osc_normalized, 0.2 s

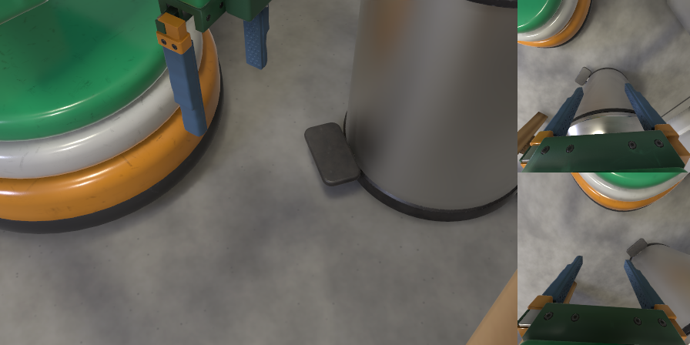R 325 -47 292, 0 0 -100, 0 100 0, 80. L 309 220 314, 0 0 -100, 0 100 0, 80. Camera 563 -327 677, -35 46 -82, 83 56 -4

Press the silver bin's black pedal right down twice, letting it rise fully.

[0.002, 0.001, -0.001, 0.000, 0.000, 0.000, 0.00, 0.003, 0.001, -0.002, 0.000, 0.000, 0.000, -1.00]
